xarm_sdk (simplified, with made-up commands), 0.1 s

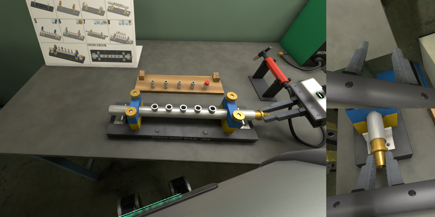R 224 -366 65, 27 74 -62, 94 -34 0, 17. L 361 331 218, 8 6 -99, -57 82 1, 41. Base. Head -17 54. Camera 110 -22 381, 57 -18 -80, -30 -95 0
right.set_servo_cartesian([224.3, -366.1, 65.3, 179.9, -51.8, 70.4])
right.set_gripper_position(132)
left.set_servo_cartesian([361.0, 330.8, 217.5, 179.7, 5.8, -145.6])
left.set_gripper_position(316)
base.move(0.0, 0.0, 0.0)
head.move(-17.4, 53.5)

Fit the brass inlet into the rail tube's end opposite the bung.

right.set_servo_cartesian([226.1, -360.4, 67.2, 179.8, -52.3, 70.4])
right.set_gripper_position(0)
left.set_servo_cartesian([360.9, 331.0, 217.5, 179.7, 5.8, -145.6])
head.move(-17.5, 53.5)
